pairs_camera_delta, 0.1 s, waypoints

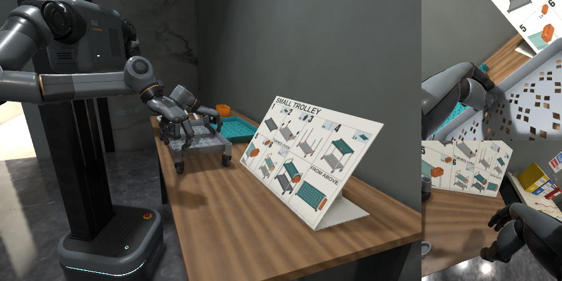R -102 5 679, -1 94 35, 90 16 -40, 50, tips 16 13 123, 27 80 125, 6 80 125, -13 40 66. L 16 -39 1045, 19 90 39, -95 28 -17, 0, tips 17 -44 121, 25 -59 125, 6 -59 124, -14 -43 56. Base. Camera 413, 0 -94 -35

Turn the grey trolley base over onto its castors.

R: position x=+1 y=+0 z=+0 grip=-1 thumb thumb_x=+0 thumb_y=+0 thumb_z=+0 index index_x=+0 index_y=+0 index_z=+0 middle middle_x=+0 middle_y=+0 middle_z=+0 ring ring_x=+0 ring_y=+1 ring_z=-1 | L: position x=+0 y=+4 z=+3 rotation rx=+0.2 ry=-0.2 rz=+0.3 thumb thumb_x=+0 thumb_y=+2 thumb_z=+0 index index_x=+0 index_y=-1 index_z=+0 middle middle_x=+0 middle_y=-1 middle_z=+0 ring ring_x=+0 ring_y=+1 ring_z=+1 | base forward=+0 left=+0 turn_left=+0.0
